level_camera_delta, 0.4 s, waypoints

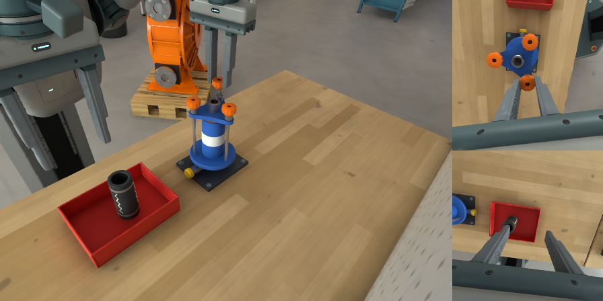R -204 276 310, 0 100 0, -70 0 -71, 74. L 0 308 597, 0 100 0, -85 0 53, 29. Camera 541, 3 66 75, 100 -5 0

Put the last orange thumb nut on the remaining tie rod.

R500500500500500500500 L501505501500500500472
